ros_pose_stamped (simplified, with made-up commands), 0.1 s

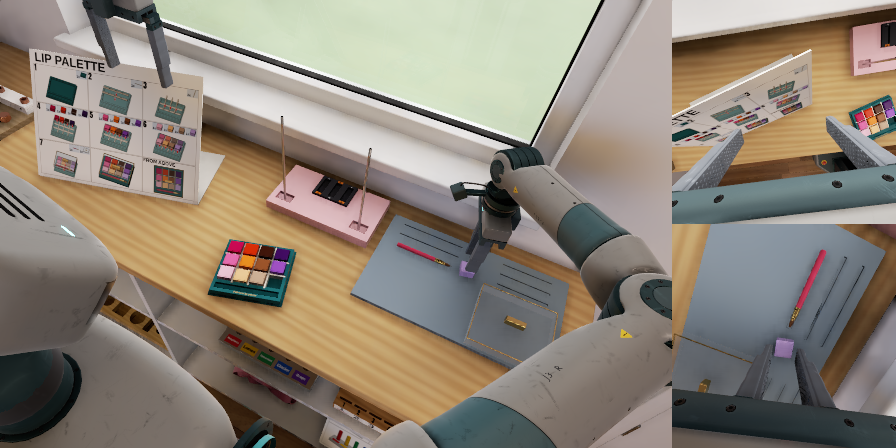R 703 -288 60, 0 0 -100, 97 26 0, 35. L 605 457 318, 0 0 -100, 0 -100 0, 128. Base. Camera 42 -243 813, 60 26 -76, 45 -89 6
right_pose: {position: {x: 0.7034, y: -0.2876, z: 0.0600}, orientation: {x: -0.608, y: -0.794, z: 0.000, w: 0.001}}
right_gripper: {position: 0.0354}
left_pose: {position: {x: 0.6046, y: 0.4575, z: 0.3175}, orientation: {x: -1.000, y: -0.001, z: 0.001, w: 0.000}}
left_gripper: {position: 0.1280}
base: {forward: 0.0000, left: 0.0000, turn_left: 0.000}

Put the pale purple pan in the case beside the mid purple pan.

right_pose: {position: {x: 0.7041, y: -0.2880, z: 0.0461}, orientation: {x: -0.611, y: -0.792, z: 0.001, w: 0.002}}
left_pose: {position: {x: 0.6047, y: 0.4572, z: 0.3175}, orientation: {x: -1.000, y: -0.001, z: 0.001, w: 0.001}}
base: {forward: 0.0001, left: 0.0000, turn_left: 0.000}
